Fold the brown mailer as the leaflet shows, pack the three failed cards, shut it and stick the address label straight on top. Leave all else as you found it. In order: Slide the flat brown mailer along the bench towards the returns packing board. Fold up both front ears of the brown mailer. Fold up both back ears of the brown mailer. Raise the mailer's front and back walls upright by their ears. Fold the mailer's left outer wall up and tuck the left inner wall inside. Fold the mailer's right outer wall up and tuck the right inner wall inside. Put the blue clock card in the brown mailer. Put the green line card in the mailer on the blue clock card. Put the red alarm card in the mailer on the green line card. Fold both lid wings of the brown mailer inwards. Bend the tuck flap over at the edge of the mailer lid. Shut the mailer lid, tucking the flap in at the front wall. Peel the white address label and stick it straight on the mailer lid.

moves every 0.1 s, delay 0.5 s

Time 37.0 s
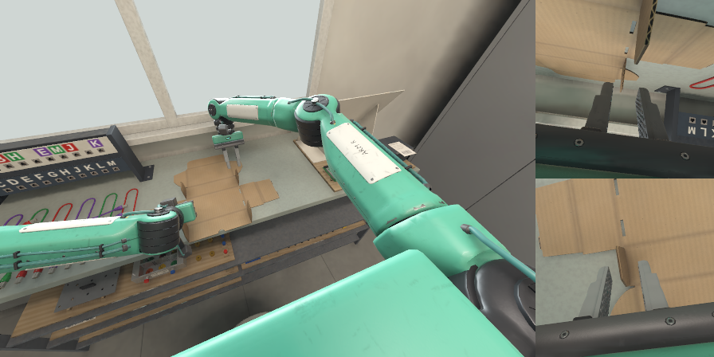C545 R470621386516589456406500466030e535555352 L432621338472556578406500466029e360570271 E480545

R501515499501500500494 L501528498e503534485
R502509498 L500521499e501519490
R502505498500500500476 L501512500500500500474e501507498
L501505500
hold
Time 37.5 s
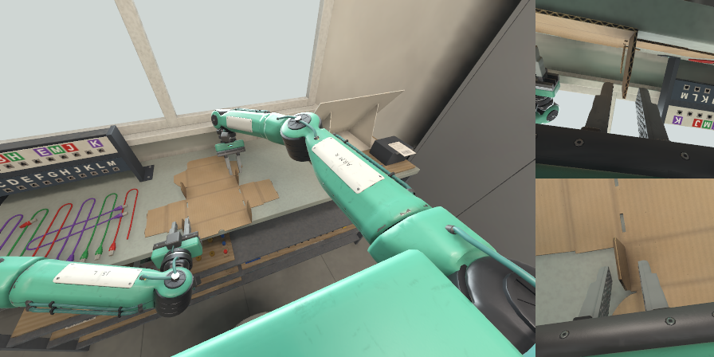C545 R470632387517585451406500466025e527565349 L435627326467523592406500466026e365585273 E480545

hold
hold
hold
R502498499508500502500 L499500501491499497500
R502495498516500505500e539471514 L498498504482499494500
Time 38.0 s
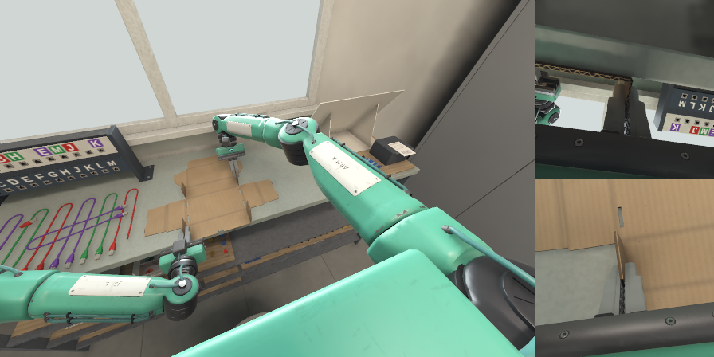C545 R470636387517586451406499466002e526568349 L435635327467522592406500467002e366595269 E480545

R503493497521500508500e546463513 L497498506476500492500
R503493496522499508500e543466508 L497498506475500492500
R503493495523499508500e540471505 L496498506474499491500
R502493494523499509500e535471502 L496498507473499491500
R503494494523499509500 L496499508473499491500
R503494493523499508500 L497499508474499491500
